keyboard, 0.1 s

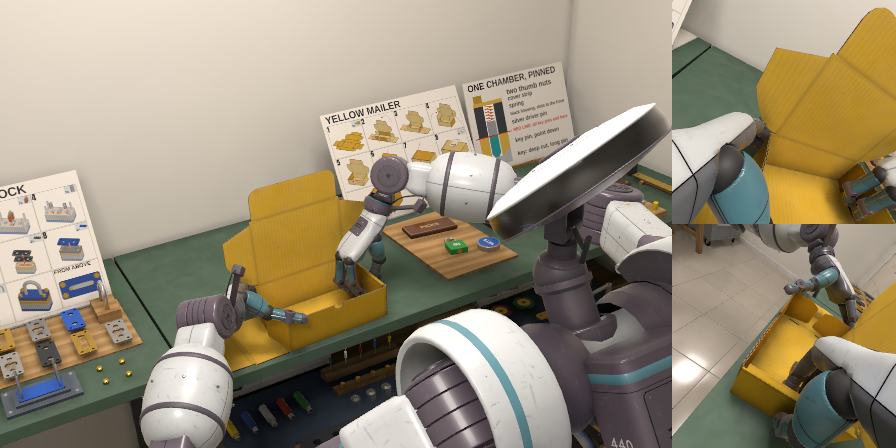R 16 935 1546, 11 99 6, -86 13 -50, 5, tips 22 49 150, 30 73 152, 6 75 152. L -162 909 1441, 77 47 43, 55 -16 -82, 119, tips 24 34 140, 29 -150 140, 6 -148 143. Base. Camera 1849, -2 45 89, 100 5 0

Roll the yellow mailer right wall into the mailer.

R> r1 k1 j2 x5 thumb 0 2 0 index 0 -2 0 middle 0 -1 0 L> thumb 1 -1 1 index 0 2 1
